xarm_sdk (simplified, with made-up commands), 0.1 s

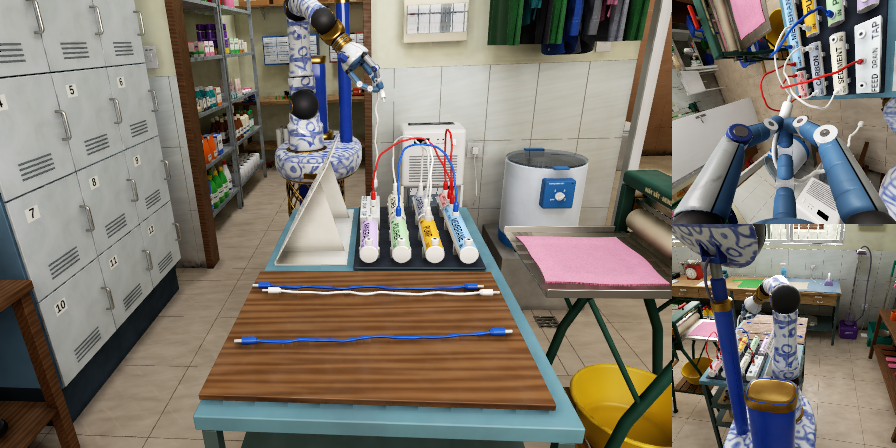R 408 278 1215, 19 64 -75, -67 -47 -58, 0, tips 0 -8 148, 5 3 146, -8 7 148. Base. Camera 1837 269 1345, -92 -9 -37, -8 100 -4
arm.set_servo_cartesian([407.8, 278.5, 1214.5, -142.4, 19.4, -40.2])
arm.set_gripper_position(1)
arm.move_thumb(0.0, -8.0, 147.5)
arm.move_index(4.8, 3.3, 146.2)
arm.move_middle(-7.9, 6.9, 148.0)
base.move(0.0, 0.0, 0.0)

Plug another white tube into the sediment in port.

arm.set_servo_cartesian([409.9, 276.8, 1210.1, -144.0, 20.1, -39.9])
arm.set_gripper_position(0)
arm.move_thumb(0.0, -0.2, 143.7)
arm.move_index(-2.0, -1.0, 142.4)
arm.move_middle(1.3, -0.8, 142.4)
